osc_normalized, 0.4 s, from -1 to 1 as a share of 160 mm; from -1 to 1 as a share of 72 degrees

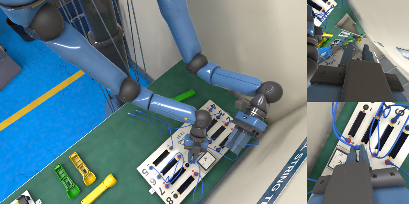R 622 47 117, 44 -37 -82, -65 -76 0, 11. L 671 133 353, 35 -83 -43, 64 -12 76, 27. Base. Camera 657 -171 1011, -38 22 -90, 51 86 -1

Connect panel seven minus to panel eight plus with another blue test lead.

[-0.009, -0.033, -0.218, 0.000, 0.000, 0.000, 1.00, 0.000, 0.000, 0.000, 0.000, 0.000, 0.000, 0.42, 0.000, 0.000, 0.000]
